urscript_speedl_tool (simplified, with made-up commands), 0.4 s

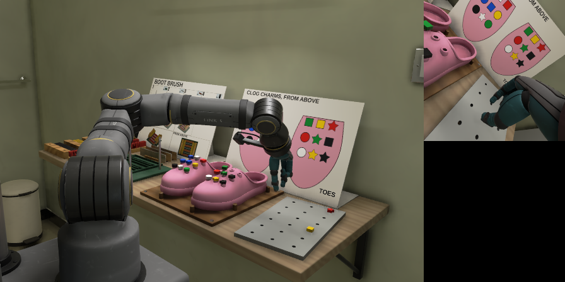R 178 333 902, 0 100 0, 62 0 78, 13, tips 12 22 104, 13 57 105, 5 37 61. Base. Camera 420, 1 24 97, 100 -3 0

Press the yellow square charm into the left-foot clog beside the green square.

speedl(in_tool([-0.166, -0.027, 0.100, 0.00, 0.01, -0.07]), a=5)
rq_move(216)
set_thumb([0.000, 0.000, 0.000])
set_index([0.000, 0.000, 0.000])
set_middle([0.000, -0.001, 0.003])
set_base([0.000, 0.000, 0.000])
